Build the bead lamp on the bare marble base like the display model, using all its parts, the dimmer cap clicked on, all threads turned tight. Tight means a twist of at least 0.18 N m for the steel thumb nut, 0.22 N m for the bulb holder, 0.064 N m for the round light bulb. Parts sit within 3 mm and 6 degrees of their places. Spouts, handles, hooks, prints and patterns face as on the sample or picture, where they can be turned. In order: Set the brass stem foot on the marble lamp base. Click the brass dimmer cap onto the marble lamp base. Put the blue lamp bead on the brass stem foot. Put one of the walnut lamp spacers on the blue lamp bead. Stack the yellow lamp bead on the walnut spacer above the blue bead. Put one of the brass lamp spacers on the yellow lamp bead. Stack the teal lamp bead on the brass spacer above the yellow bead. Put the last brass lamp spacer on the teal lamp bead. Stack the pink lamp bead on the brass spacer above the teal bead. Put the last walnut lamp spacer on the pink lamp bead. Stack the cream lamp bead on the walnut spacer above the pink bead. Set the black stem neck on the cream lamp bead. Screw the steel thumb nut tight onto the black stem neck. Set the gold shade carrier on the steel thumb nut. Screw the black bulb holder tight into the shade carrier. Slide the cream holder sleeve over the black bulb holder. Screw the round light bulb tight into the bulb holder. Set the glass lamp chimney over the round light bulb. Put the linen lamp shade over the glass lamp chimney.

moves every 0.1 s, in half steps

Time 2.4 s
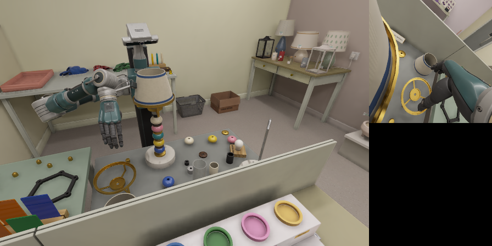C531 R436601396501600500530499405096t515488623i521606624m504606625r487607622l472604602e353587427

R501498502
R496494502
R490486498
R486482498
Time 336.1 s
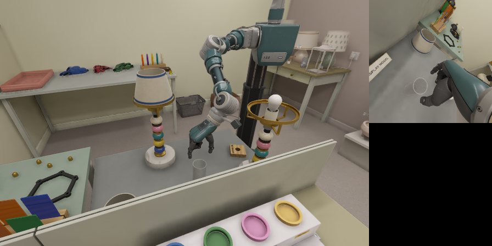C531 R515619389501600500406501467049t515503624i515590626m506544574r490540566l478539560e534537474

R502532499
hold
hold
hold
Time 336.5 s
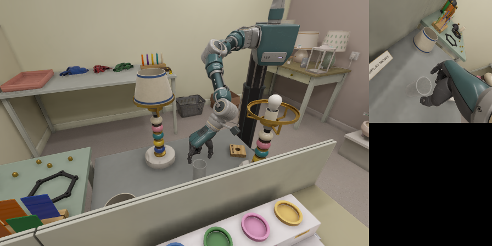C531 R515625389500600499406500466049t515503624i515590626m506544574r490540566l478539560e535540474

hold
hold
R503508501
R503520501
R504534503
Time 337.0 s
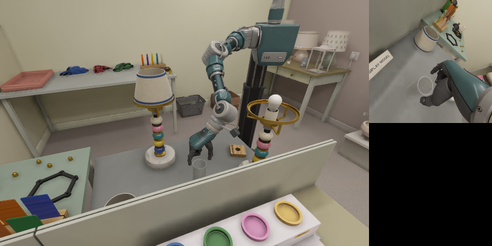C531 R515628388501600499406500466049t515503624i515590626m506544574r490540566l478539560e536542473

R502538504t500503500i500499500
R502532504t500509500i500494500
R504522503t500512500i500490500
R502510504t500512500i500490500
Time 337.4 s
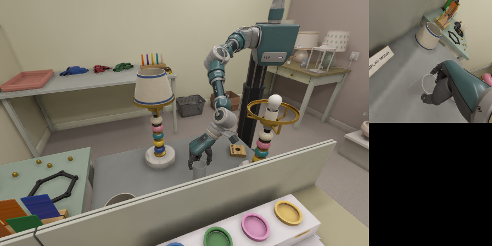C531 R515634388500600499406500466039t515510624i515585626m506544574r490540566l478539560e539547472

Rt500511500i500490500
Rt501500500i500499500
Rt501505499i501494499m500500499r500500498l500500498
Rt501511499i501488499m500500497r500500497l501500497
Rt500513499i501487499
R504494503t500516498i501485498m500500497r500500497l501501497
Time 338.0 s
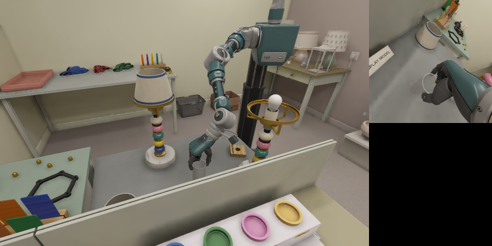C531 R515635388500600499406500466034t515513624i515581626m506544572r490540563l479539557e539547472

R506480504500498500500i501485498m500500497r500500497
R508458503m500500497l501501498
R516428505500496500500m500500497r500500497l500500498
R526406507500492500500e470436512
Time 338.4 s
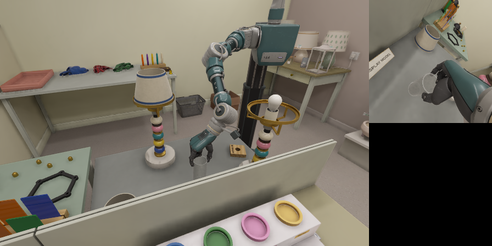C531 R516628388501600499407500464034t515514624i515581625m506544568r490540560l479540555e535542474

R534386510500490500500t501515498m500500497r500501497l500500498e469424518
R541376511500488500500e473426518
R546372511500486500500e476430523
R548376512500486500500m500501497r499501498l500501498e482438522
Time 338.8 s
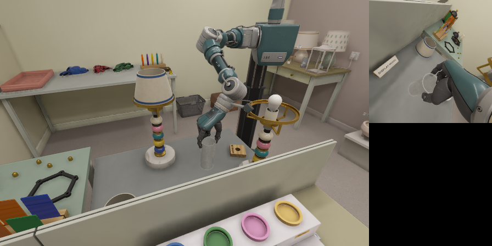C531 R524604390500600499410500456034t515514624i515581625m506544565r491541558l479540553e529525479

R547374510500488500500e488440521
R548374512502488499500e494444519
R548372512502488499500e499444516
R549374514500488500500r500502499l500501500e503446514
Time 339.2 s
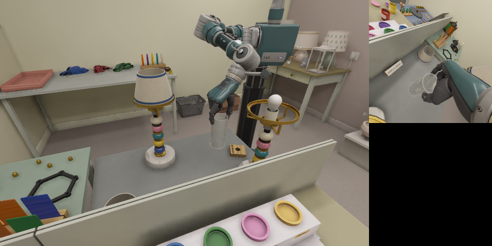C531 R534578392501600499414500448034t515514624i515581625m506545563r490542556l478541551e526513484

R550376516500490500500e507448514
R551376517500490500500e512450510
R558380518e517452507
R567384518e528452498
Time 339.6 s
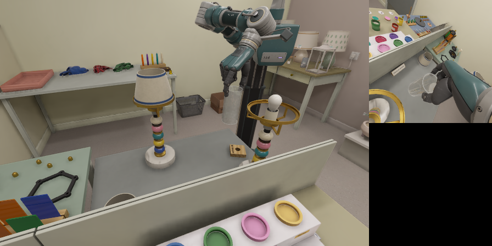C531 R544552396501600498418500443034t515514624i515581625m506545563r490543556l478542551e528502487

R582396518e539452490
R595406516e548454485
R605420515e557458479
R609434513500498500500e562464476
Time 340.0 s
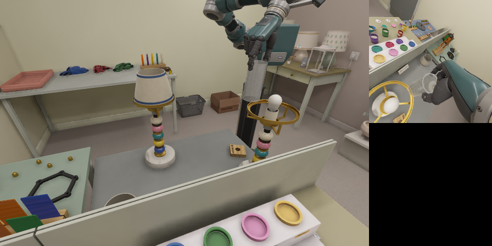C531 R562533399501600499418500443034t515514624i515581625m506545563r490543556l478542551e538492484

R603456510e559472475
R588478511e551484477
R559502507e531496482
R534520506
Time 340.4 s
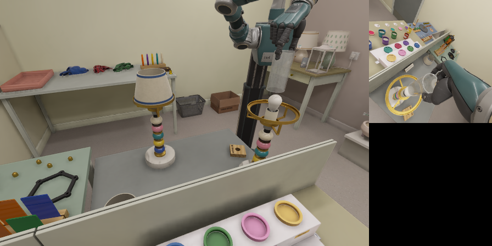C531 R580528400500600498418499442034t515514624i515581625m506545563r490543556l478542551e548487480

R513518503
R505508502
R504498503
hold
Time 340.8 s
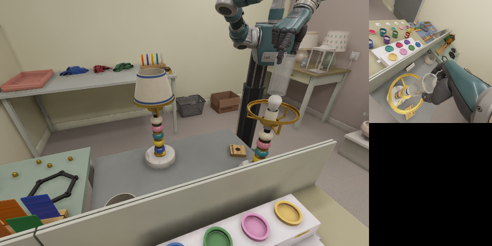C531 R581530400501600499418500442034t515514624i515581625m506545563r490543556l478542551e548488479

hold
hold
R504520503
R505542502503500501500
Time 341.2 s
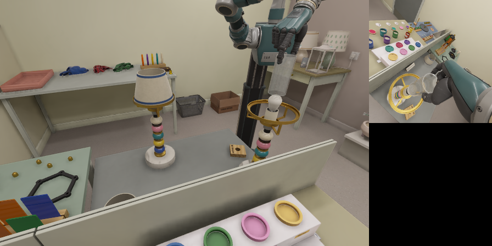C531 R582530400501600499418500442034t515514624i515581625m506545563r490543556l478542551e548489479

R504566500
R503576501
R502582504e490530489
R502576504e493528490
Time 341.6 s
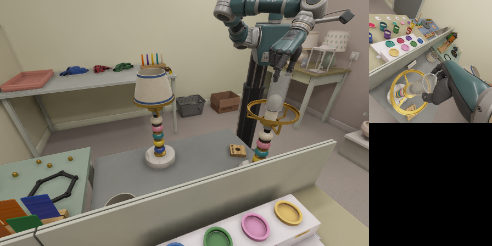C531 R582547400500600500418500442034t515514624i515581625m506545563r490543556l478542551e546495477

R502558504e495524489
R504540503e496520491
R503518501e498510496
hold
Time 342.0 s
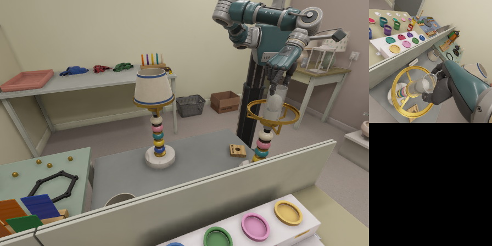C531 R582557400500600500418500442034t515514624i515581625m506545563r490543556l478542551e545498475

hold
hold
R504500503
R504504503
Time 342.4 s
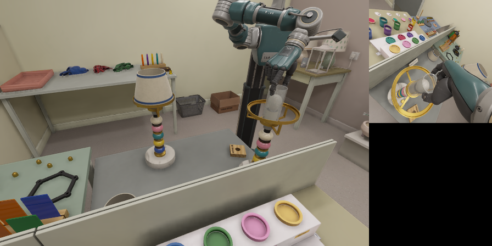C531 R582557400501600500418500442034t515514624i515581625m506545563r490543556l478542551e545498475

R502508504
R501510502
R501510502
R504508503
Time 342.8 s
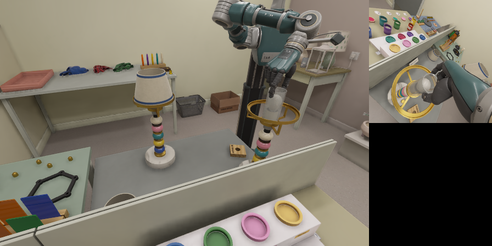C531 R582559400500600500418500442034t515514624i515581625m506545563r490543556l478542551e545499475

hold
R504500503
R501498502
hold
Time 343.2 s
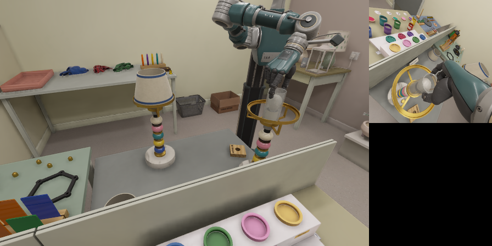C531 R582559400500600500418500442034t515514624i515581625m506545563r490543556l478542551e545499475

hold
R504498503
R504498503
hold
R504500503t501508499i501492499
Rt500501500i500500501
R503502501t500499500i500501500
Rt500498500i500501500
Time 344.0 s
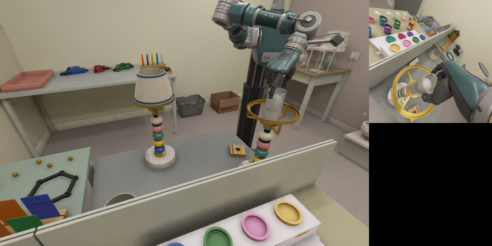C531 R582559400500600500418500442036t515513624i515583626m506545563r490543556l478542551e545500475

Rt500498500i500501500
Rt500497500i500502500
Rt500495500i500505500m500499504r500498504l501498502
Ri500503500m500499506l500499503
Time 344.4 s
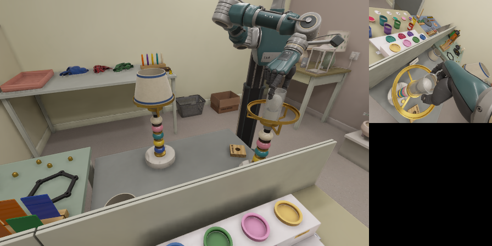C531 R582560400500600500418500442042t515508624i515586626m506544565r490542557l478541552e545500474

Rr500498507l501498506
R499490507m500500506r500500504l500500504
R494476514m500500506r500500503l500500502
R482478531t500494500i500506500r500500502l500500502
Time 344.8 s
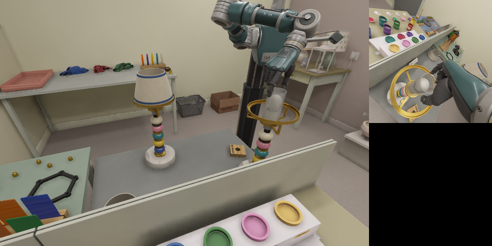C531 R581557401500600500418500442044t515506624i515587626m506544572r490541563l478540557e544499476

R464498553t500489500i500512500r500500502
R441524571500502500500t500484499i500515498r500500502
R422540578499504498500t500486499i500512498r500500502l501500501e418518560
R407544570501506497500i500507498e419524566
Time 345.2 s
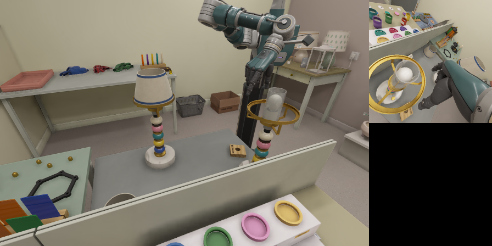C531 R567563415501600499417501444070t515489623i515604624m506544574r490541565l479540558e530500485

R392534548502508499500r500499501l500500501e424528568
R382528527502508499500l500499501e435534563
R377534513500508500500e441538562
R384544513500508500500e449542556
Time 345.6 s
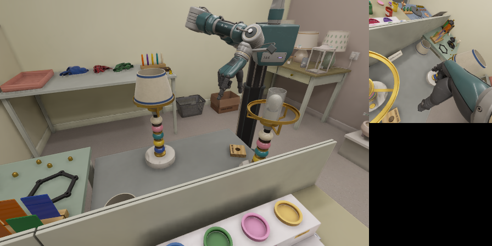C531 R545569420502600500415502448070t515488623i515603625m506544574r490540566l478539559e516507499

R396548515500506500500e459540549
R418542515500504500500e468538540
R444532514e477538529
R470518508e486530516
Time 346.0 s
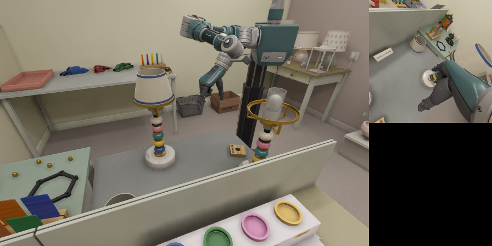C531 R527578423503600500413502451070t515488623i515603625m506544574r490540566l478539560e509514508

R489506505
R501498502498502501500
R504498503
hold
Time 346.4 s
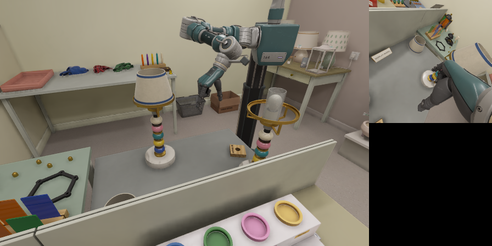C531 R526579423502600499413502451070t515488623i515603625m506544574r490540566l478539560e508516509

hold
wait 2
B499499501
B498496504
B497492508
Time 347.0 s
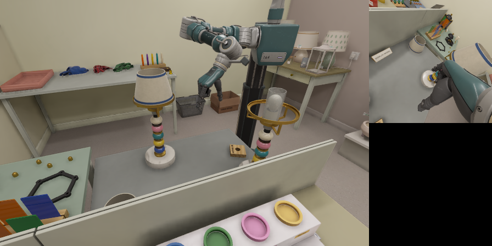C531 R526579423502600499413502451070t515488623i515603625m506544574r490540566l478539560e508516509

B495488512
B493484515
B491480519
B490476522
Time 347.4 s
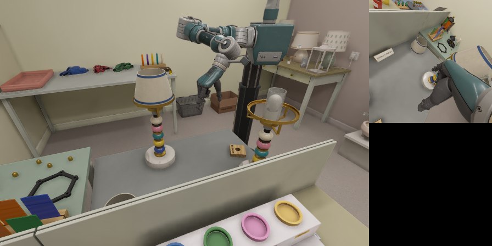C531 R525579422502600499415502447071t515488623i515603625m506544574r490540566l478539560e504516507

B488473526
B487470529
B486467532
B485464535
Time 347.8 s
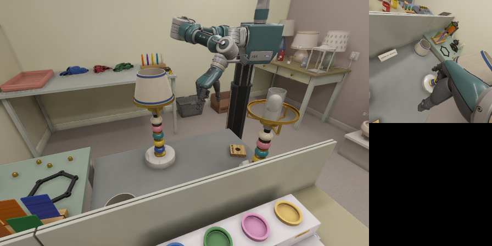C531 R524579420502600500420502440071t515488623i515603624m506544574r490540566l478539560e496516503

B484461538
B482458541
B481455543
B481453545
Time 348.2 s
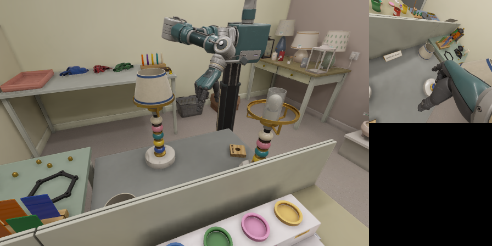C531 R524579418502600500427502432071t515488623i515603624m506544574r490540566l478539560e486516497

B480451547
B480450549
B479448550
B478446551
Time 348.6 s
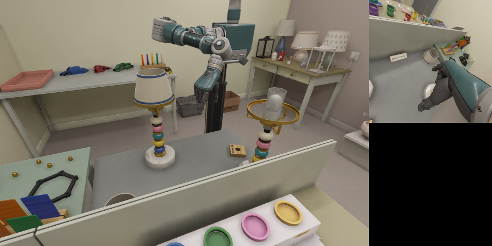C531 R524579414502600500437502422071t515488623i515604624m506544574r490540566l478539560e476516487

B478445552
B478445553
B478445553
B477444554
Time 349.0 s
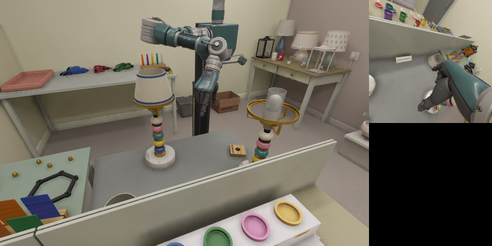C531 R524579410502600501452502413071t515488623i515604624m506544574r490540566l478539560e465516475

B478444554
B478445553
B478446552
B478446552
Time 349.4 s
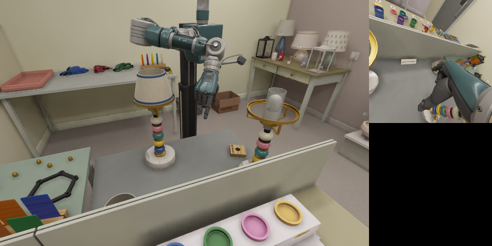C531 R525579406502600501466502406071t515488623i515604624m506544574r490540566l478539560e457516462

B479447551
B479449549
B480451547
B481453545
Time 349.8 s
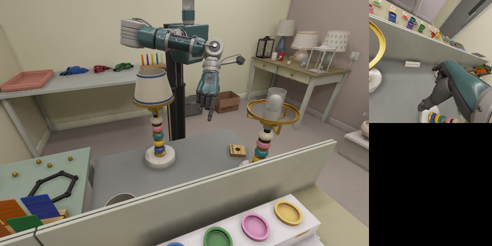C531 R526579403502600501478502403071t515488623i515604624m506544574r490540566l478539560e451516448

B482455543
B482458540
B483461538
B484464536
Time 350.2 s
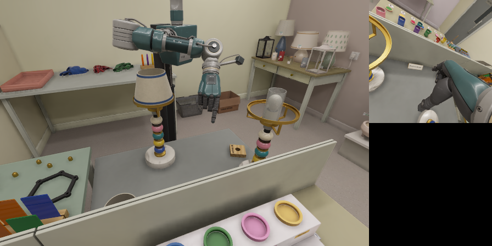C531 R527579400502600502491502400071t515488623i515604624m506544574r490540566l478539560e447516436

B486467533
B487470529
B489473526
B490476523
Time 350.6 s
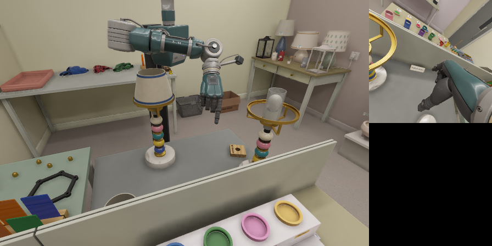C531 R529579399502600502499502400071t515488623i515604624m506544574r490540566l478539560e446516427

B491480519
B493484515
R500498504 B494488512
B496492509
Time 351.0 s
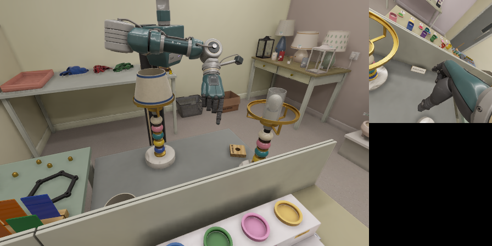C531 R529579398502600502503502400071t515488623i515604624m506544574r490540566l478539560e445516422

B498496505
hold
hold
hold
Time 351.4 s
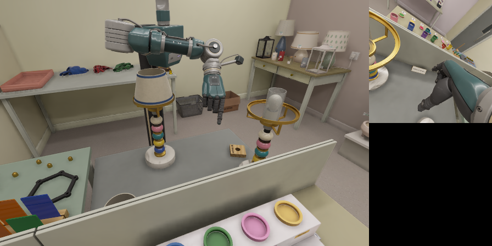C531 R530579398502600502504502400071t515488623i515604624m506544574r490540566l478539560e446516421

hold
hold
hold
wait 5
R487502491
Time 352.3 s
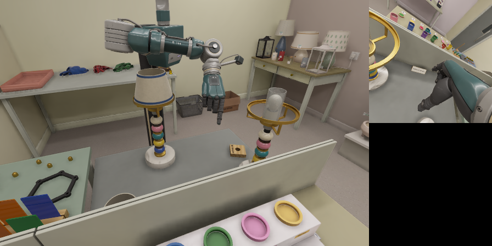C531 R530579398502600502504502400071t515488623i515604624m506544574r490540566l478539560e445516421

R469506477500502500500
R447512459
R431516445500504500500
R416520430
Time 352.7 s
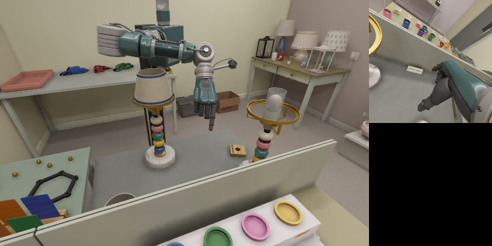C531 R520581390502600502502502400071t515488623i515604624m506544574r490540566l478539560e436520422

R408524422498504501500
R403530421
R402536423
R405548429499502498500
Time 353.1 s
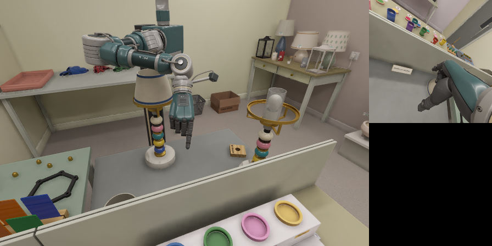C531 R501588373501600502500502400071t515488623i515604624m506544574r490540566l478539560e421528425

R407556434499504498500
R408562436500506500500
R409564438498506501500
R409566438498508501500
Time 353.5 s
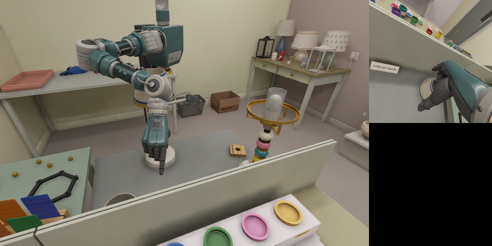C531 R482601359502600502497502400071t515488623i515604624m506544574r490540566l478539560e414532428

R409568438498508501500
R410570439498508501500
R415570441497508499500
R426568449499508498500
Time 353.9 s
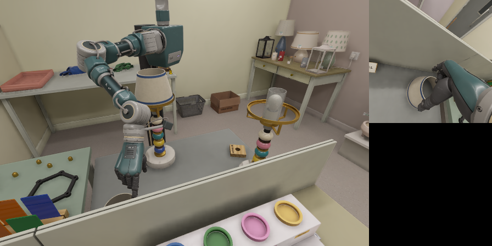C531 R463616345501600501491502400071t515488623i515604624m506544574r490540566l478539560e414534428

R440562460
R462550476498504501500
R479538488e528518493
R492520497
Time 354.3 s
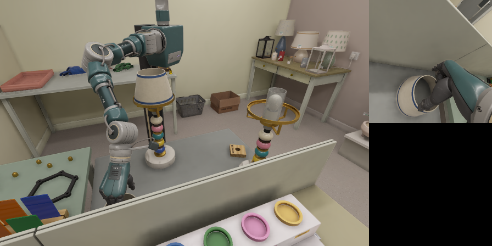C531 R454627338502600501488501401071t515488623i515604624m506544574r490540566l478539560e420536426

hold
hold
hold
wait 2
R501498506
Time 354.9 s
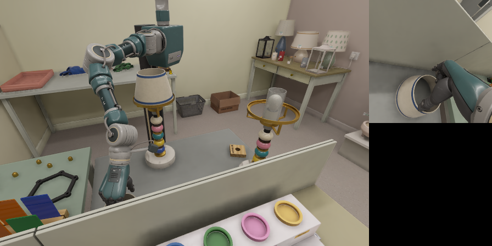C531 R454628338501600501488501401071t515488623i515604624m506544574r490540566l478539560e421537425

hold
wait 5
Rt500499499i501504498m500500502
Rt501492497i502512495m499506518r500500507l500500502
Rt499484492i504518491m497534538r498513533l500502521
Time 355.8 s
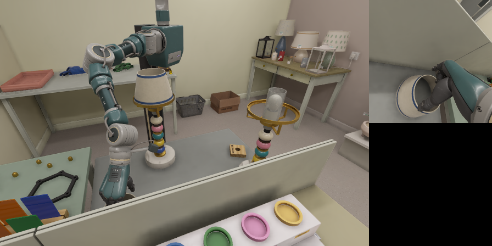C531 R454628338501600501488501401073t515486622i516606624m506544578r490540567l478539560e421537425

Rt500480487i505525484m497564537r496553548l496528543
Rt501483487i504518487m498577517r495580535l491570534
Rt500491491i503511490m501554499r499572510l489581505
Rt500496495i501503495r502540493l491560482
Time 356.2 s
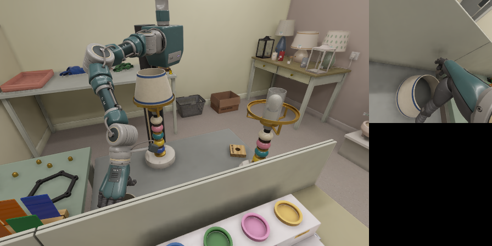C531 R454628338501600501488501401096t516465608i521629609m503620613r486611614l470599603e421537425

Rm501510495r502516493l500522485
Rt500501500i500496503m500502500r501505498l503504497
R495504507t500504505i500495505m500497504r500500502
R485516510500502500500m500496504l502498502
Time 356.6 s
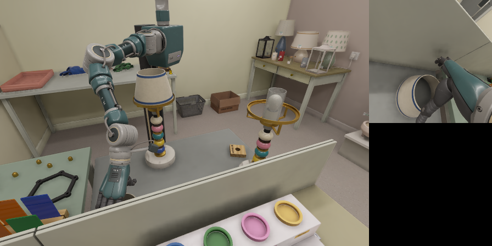C531 R454628338501600501488501401096t515464607i521628609m504628610r488626608l470621588e421537425

R478530511t500504504i500496503m500496503r500498502
R478540511500502500500t500502500i500497502m500499500r500496503l501496504
R487540509t500500499m500500501l500498502
R495534507t500505503i500493505m500495504r500494504l501497503
